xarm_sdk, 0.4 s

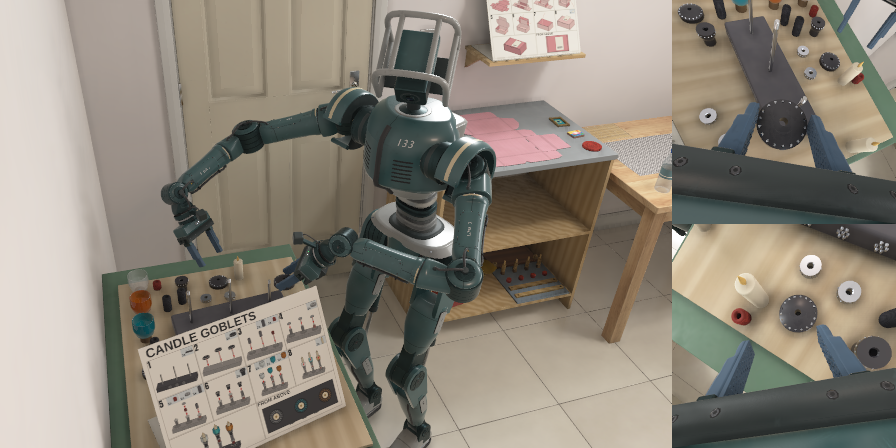R 523 -304 931, -16 48 -86, 95 30 -1, 71. L 491 4 1017, 41 -60 -69, -82 -57 1, 54. Base. Camera 1353 1066 2115, -58 -59 -56, -73 68 3
right.set_servo_cartesian([522.8, -304.2, 931.0, -179.4, -30.6, 107.4])
right.set_gripper_position(549)
left.set_servo_cartesian([491.2, 4.1, 1017.2, 178.9, -46.6, -54.3])
left.set_gripper_position(421)
base.move(0.0, 0.0, 0.0)

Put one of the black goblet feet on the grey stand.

right.set_servo_cartesian([522.0, -304.6, 931.6, -179.6, -30.6, 107.4])
left.set_servo_cartesian([490.3, 3.7, 1017.8, 179.1, -46.6, -54.4])
left.set_gripper_position(348)
base.move(17.4, 11.5, 5.0)
